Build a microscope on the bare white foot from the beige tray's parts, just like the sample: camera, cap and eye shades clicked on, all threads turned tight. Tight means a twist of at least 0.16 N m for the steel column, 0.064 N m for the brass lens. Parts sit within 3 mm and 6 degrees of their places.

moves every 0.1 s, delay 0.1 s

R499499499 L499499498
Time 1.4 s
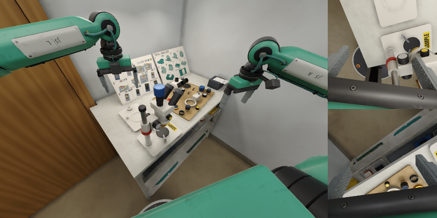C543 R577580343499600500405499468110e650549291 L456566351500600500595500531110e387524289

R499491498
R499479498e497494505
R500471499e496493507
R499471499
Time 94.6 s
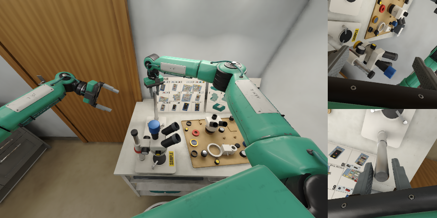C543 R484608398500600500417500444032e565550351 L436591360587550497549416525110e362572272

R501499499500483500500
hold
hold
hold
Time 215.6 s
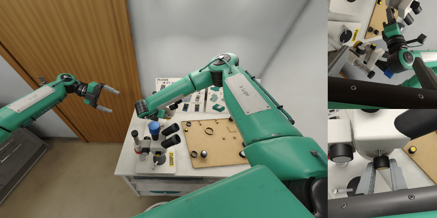C543 R502629373546573551586478454025e557544350 L436593361587550497549416525110e362572272

R502499503
R503499503
R503499502
R502499501
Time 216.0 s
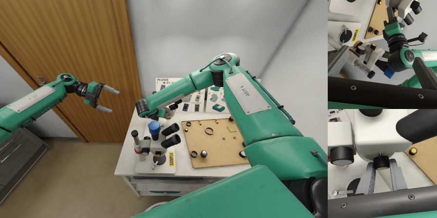C543 R502629374546573551586478454025e558544350 L436593361587550497549416525110e362572272

hold
hold
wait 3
R503500499
hold
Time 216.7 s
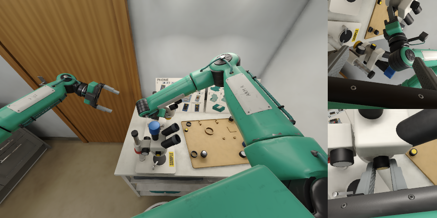C543 R502629374546573551586478454025e558544350 L436593361587550497549416525110e362572272

hold
hold
R501500496e497500500
R499500494e495500500
R497499492500501500500e494501500
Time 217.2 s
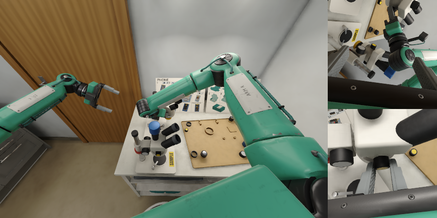C543 R503629374546572551586478454025e558543350 L436593361587550497549416525110e362572272

R497499493e493502500
R498499497500501500500
R500498500
R502499502
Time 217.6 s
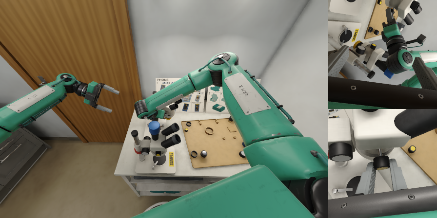C543 R501628372547572551585478453025e556543350 L436593361587550497549416525110e362572272

R503499503
R503499503
R503499502
R502499502
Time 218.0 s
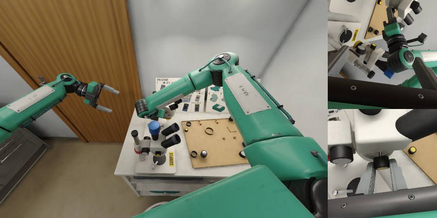C543 R502628373547572550585478453025e557543350 L436593361587550497549416525110e362572272

hold
hold
hold
R499499497
R498499494
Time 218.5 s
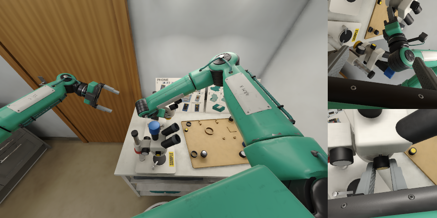C543 R502628374547572551585478453025e557543350 L436593361587550497549416525110e362572272

R497500494
R497500495
R499500497
R501500500
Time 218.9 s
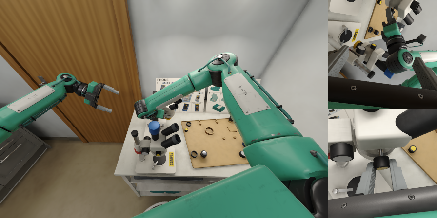C543 R501629372547572551585478453025e556543350 L436593361587550497549416525110e362572272

R503499502
R503499503
R503499503
R503499502
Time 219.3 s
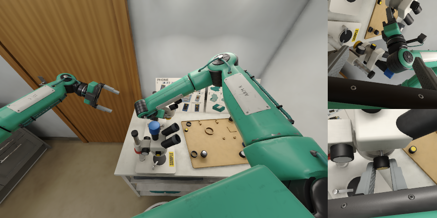C543 R501629373547572551585478453025e556543350 L436593361587550497549416525110e362572272

hold
hold
hold
R501499499
R500499497
